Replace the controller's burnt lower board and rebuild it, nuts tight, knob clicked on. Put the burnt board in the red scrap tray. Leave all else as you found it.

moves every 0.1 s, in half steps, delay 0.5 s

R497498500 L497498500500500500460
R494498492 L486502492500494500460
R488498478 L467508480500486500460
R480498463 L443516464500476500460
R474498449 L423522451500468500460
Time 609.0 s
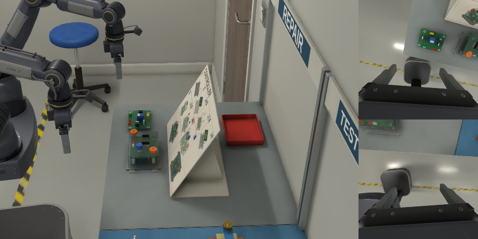C533 R415734580500600500519500402110e339659592 L443734695500600500519500402110e370669723

R472498442 L416524444500464500460
R471498440 L411524443499462499469
R472498442 L414524446499462499500
R472498445 L419524447500464500500
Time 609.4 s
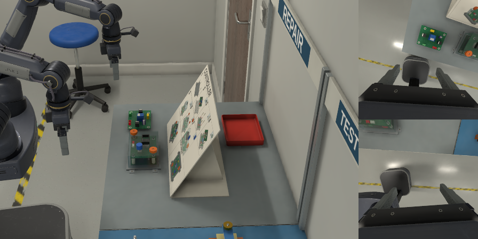C533 R413734576500600500519500402110e338658592 L437736690500600500529500404078e366666722

R477498454 L430520455499470501500
R480500463 L443516464499476501500
R488498478 L465508479500484500500
R494498492
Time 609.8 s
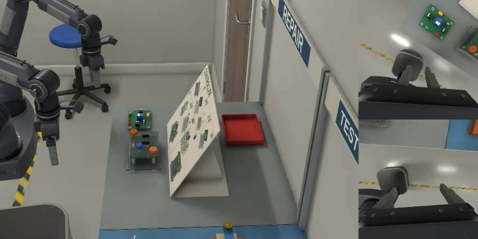C533 R407733563500600501519501402110e337658593 L419742678501600500554500416033e356661720

L496500502
hold
hold
L497498500
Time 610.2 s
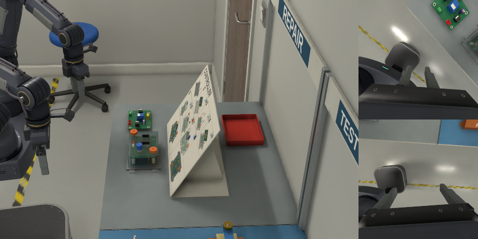C533 R403733554500600500519500402110e337658593 L407745670500600500569500427033e351659717

hold
R496496504 L496496502
hold
L496498502
hold
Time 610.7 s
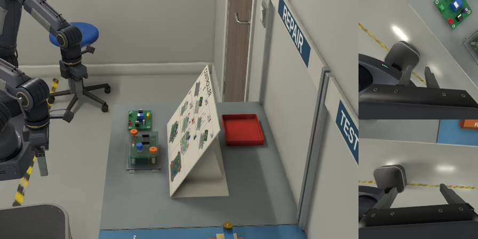C533 R403734554500600500519500402110e337658593 L407746670500600500569500427033e351659717

hold
B501500499
B507497496
B516491490
B527485483
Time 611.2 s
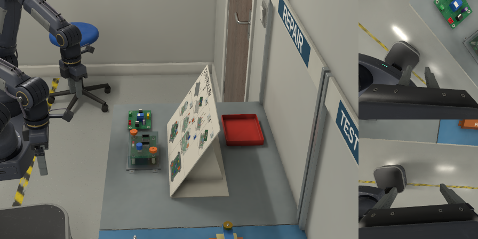C533 R403733555500600500519500402110e337658593 L406745670500600500569500427033e351659718

R504502498500500500500 B537480477
B545475472
B551472468
B556469465
B557468464
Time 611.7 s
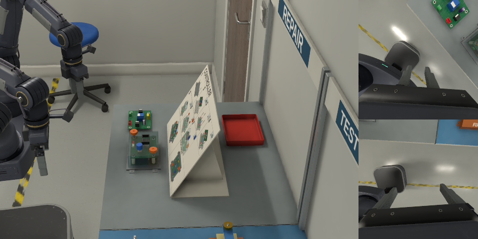C533 R405733552500600500517500401110e342658591 L411745666501600500567500426033e359659714

R500500500 B555469465
B552471466
B547475470
B540479475
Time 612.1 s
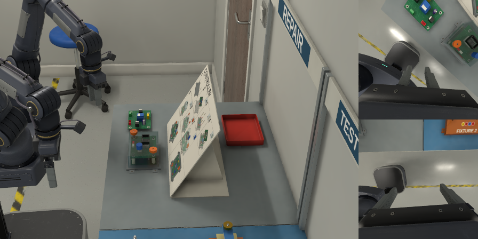C533 R417733537500600500508500400110e358658581 L432745651500600500560500420033e387659702

B531483481
B521488487
B509495494
hold
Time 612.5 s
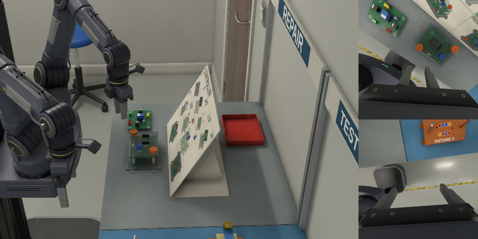C533 R429733518500600500497500400110e373658569 L456745629500600500552500414033e415659687

hold
hold
hold
hold
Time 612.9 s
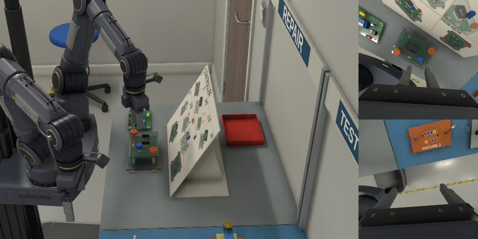C533 R434734508500600500492500400110e379658563 L467745618500600500547500412033e426659679

hold
L497514503
L499530501
L500546503
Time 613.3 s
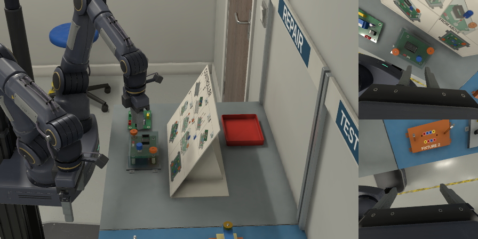C533 R433733508500600500492500400110e380658563 L467745618500600500547500412033e426659679

L500552503
L499546501
L499534501
L499518501
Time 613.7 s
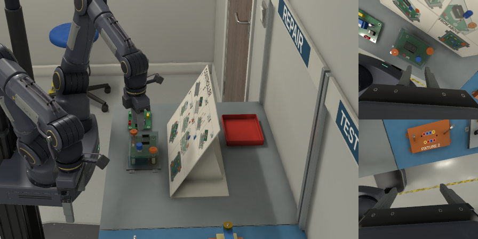C533 R433733508500600500492500400110e380658563 L467748618500600500547500412033e427659678

hold
hold
hold
hold
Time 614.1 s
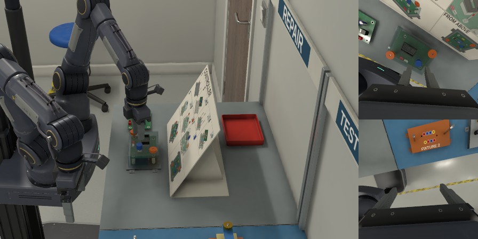C533 R433733508500600500492500400110e380658563 L467758618500600500547500412033e429661675

L499498504
hold
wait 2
L499514501
L499530501
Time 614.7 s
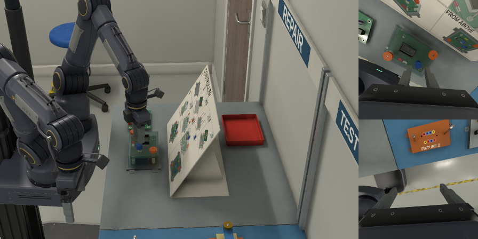C533 R433733508500600500492500400110e380658563 L467759618500600500547500412033e430661675

L499536501
L499532501
L497522503
L497514503
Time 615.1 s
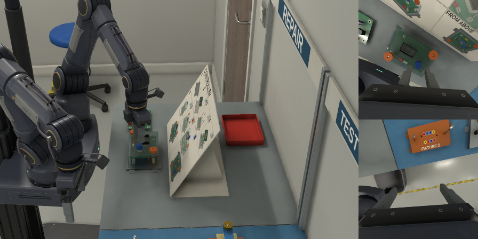C533 R433733508500600500492500400110e380658563 L467761618500600500547500412033e430661674

hold
hold
hold
L499498501499500501477
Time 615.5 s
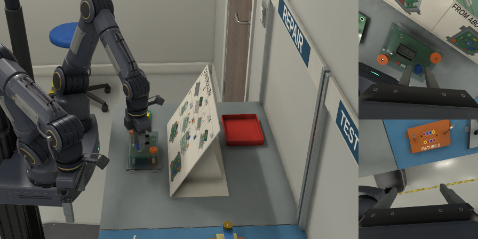C533 R433733508500600500492500400110e380658563 L467767618500600500547500412033e432662671

hold
hold
hold
hold
hold
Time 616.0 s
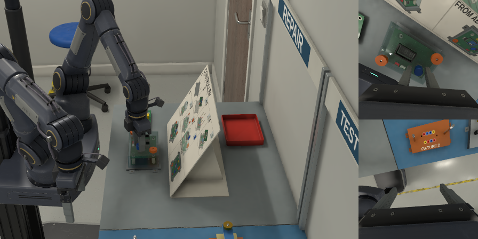C533 R433733508500600500492500400110e380658563 L467768618500600500547500412033e433663671

hold
hold
L499492504
L499482504
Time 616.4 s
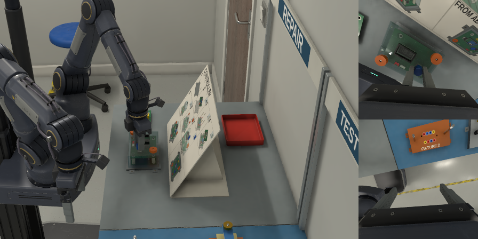C533 R433733508500600500492500400110e380658563 L467768618499600500547500412020e433663671

L497464503
L497454500
L489460485
L479478467
L468494449
L459506435
L456518430
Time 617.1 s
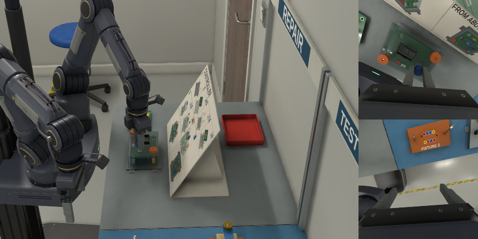C533 R433733508500600500492500400110e380658563 L467762618500600500547500412020e431661674

L460528431
L468544446
L474556463
L482554475
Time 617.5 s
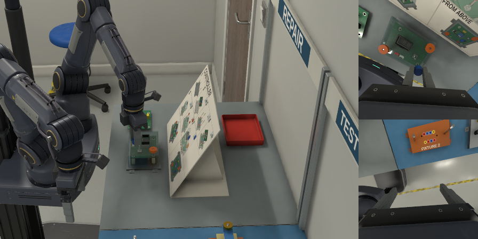C533 R433733508500600500492500400110e380658563 L462759610499600500547500412020e429662668

L488542484
L494522495
L497506500
hold
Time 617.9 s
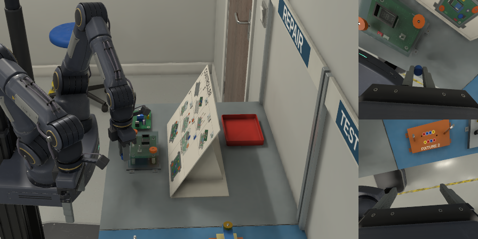C533 R433733508500600500492500400110e380658563 L455767596500600500547500412020e429666656

hold
L499518501
L499534501500502497500
L499536501
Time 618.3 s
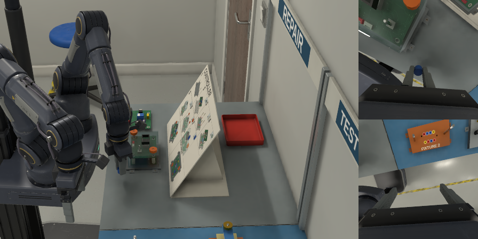C533 R433733508500600500492500400110e380658563 L453775593500600500547500412020e430668651

L499528501
L500520503
L500510503
L499504501
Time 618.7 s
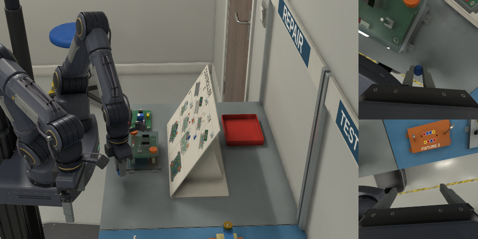C533 R433733508500600500492500400110e380658563 L453778593500600500547500412020e431669649

L499502501500500500513
hold
hold
hold
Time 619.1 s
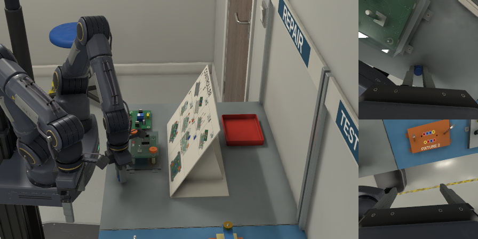C533 R433733508500600500492500400110e380658563 L453783593501600500546499411020e432671647

hold
hold
hold
hold
L497490503
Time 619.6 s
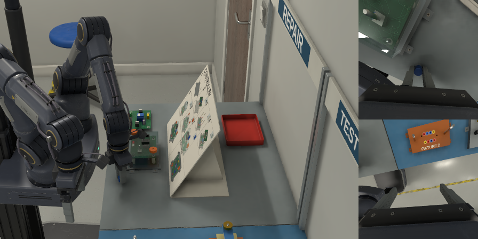C533 R433733508500600500492500400110e380658563 L453783593500600500546500411025e432671647

L497480503
L499470501
L499464501500508500504
L499460504500548500500
L499460507500592500500
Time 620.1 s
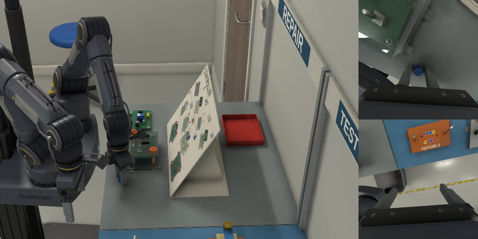C533 R433733508500600500492500400110e380658563 L453783593501600500546500411033e432671647

L500456508500610500500
L502450513500616500500
L502450521500618500500
L501458531500616500500
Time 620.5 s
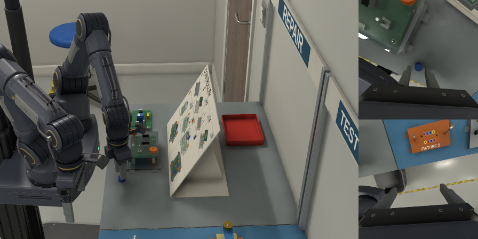C533 R433733508500600500492500400110e380658563 L453776593501600500532500405033e431669652

L505468542501618499500
L506478549501616499500e529502560
L506484552500616500500
L508486553500616500500
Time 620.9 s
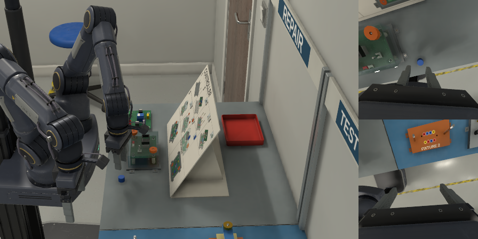C533 R433733508500600500492500400110e380658563 L453766596500600499451499413037e437667662

L507490555501616499500
L507496555501616499500
L508498556500616500500
L507500558501618501500
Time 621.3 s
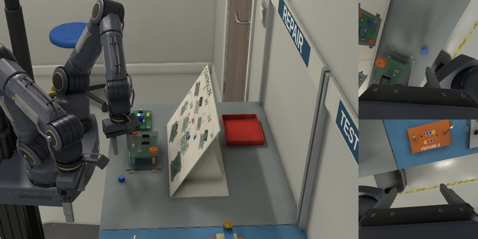C533 R433733508500600500492500400110e380658563 L455761606500600499402500482037e443667676

L507500555501616499500
L507500555501618499500
L507500558500618500500
L507502555500616500500e510522560
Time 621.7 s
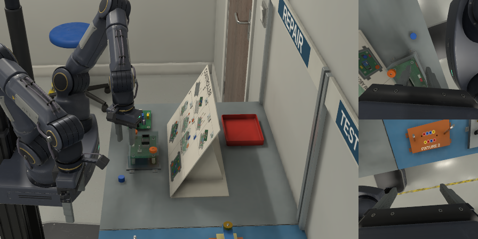C533 R433733508500600500492500400110e380658563 L457759619500600499430501572037e446668689

L506508552500616500500
L506512549500618500500
L504514537500616500500
L501518525501610499500
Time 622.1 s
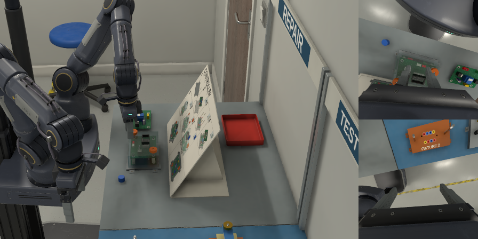C533 R433733508500600500492500400110e380658563 L459760631500600500510501600037e448671701

L501524514501568499500
L499530504500524500500
L499526501
L497516500500500500477
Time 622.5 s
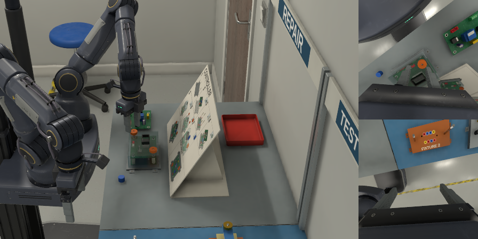C533 R433733508500600500492500400110e380658563 L461762639500600499576501565037e451677712

L499508501
hold
hold
hold
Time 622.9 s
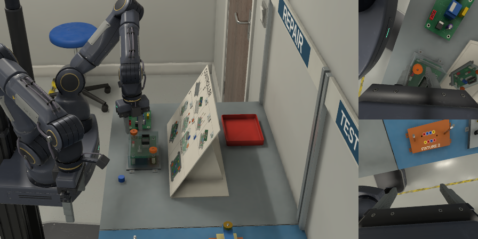C533 R433733508500600500492500400110e380658563 L461768640500600500592500539037e455681714

hold
hold
hold
L500498503500450500500
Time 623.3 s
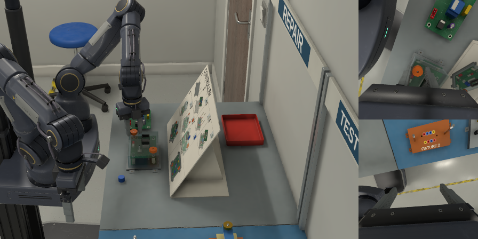C533 R433733508500600500492500400110e380658563 L461769640500600500592500539024e455682713

L500498503500402500500
L500498503500380500500
L500498503500378500500
L500498503500380500500
L500498503500382500500
L500498503500380500500e478478483
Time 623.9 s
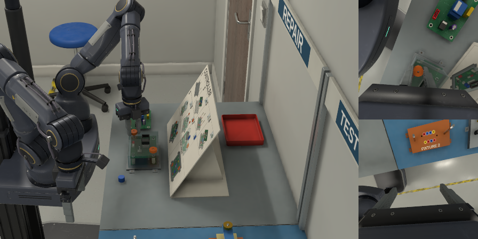C533 R433733508500600500492500400110e380658563 L461769640500600499574501567024e453679712

L500498503500380500500
L500498503500380500500
L502498504500380500500
L502498504501380501500
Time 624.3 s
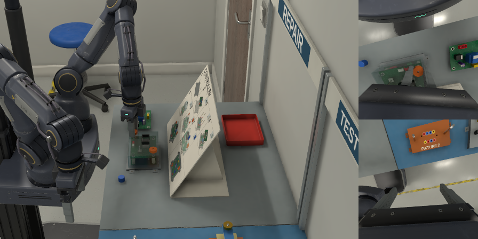C533 R433733508500600500492500400110e380658563 L461769640500600499506501600024e446672707

L500498506500378500500
L499498504500378500500
L499498504500380500500
L499498504500380500500
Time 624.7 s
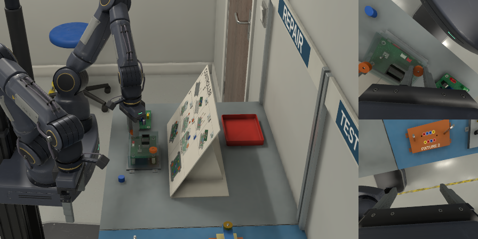C533 R433733508500600500492500400110e380658563 L461769640500600499427501568024e442668703

L499498504500380500500
L499498504499378501500
L499498504499378501500
L499498504500380500500
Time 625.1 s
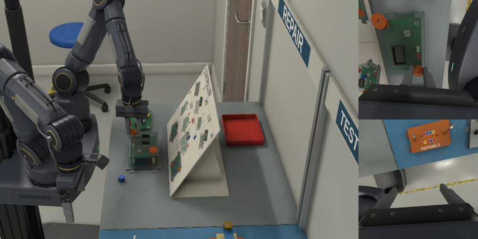C533 R433733508500600500492500400110e380658563 L461769640500600499403500476024e437664699

L499498504499380501500
L497498503499382501500
L497498503500380500500e487494488
L497498503500382500500
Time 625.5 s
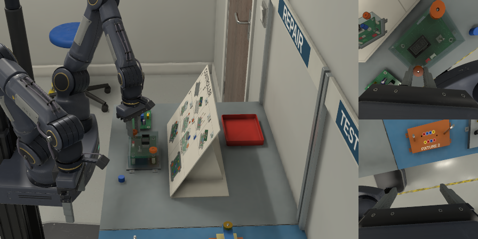C533 R433733508500600500492500400110e380658563 L461769640500600500447500415024e433662695

L497498503499382501500
L497498503499380501500
L499498501500382500500
L499498501500384500500
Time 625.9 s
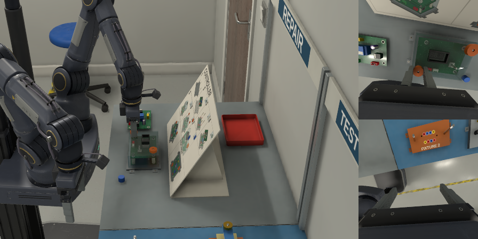C533 R433733508500600500492500400110e380658563 L461769640500600500543500410024e430660692

L499498501500384500500
L499498501500408500500
L499498501500432500500
L500498503500442500500e482496481
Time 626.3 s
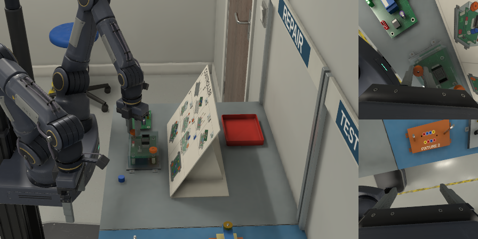C533 R433733508500600500492500400110e380658563 L461769640500600500593500464024e426658688

L499498501500446500500e470494464
L499498501500450500500e458494445
L500498503500458500510e452496437
L500498503500472500509e466500455
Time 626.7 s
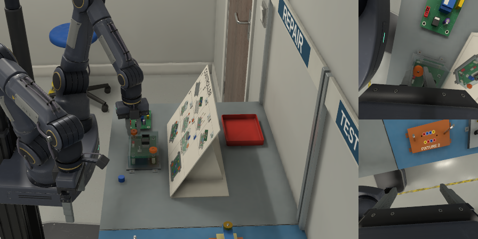C533 R433733508500600500492500400110e380658563 L461769640500600500592500538024e423657684

hold
hold
hold
hold
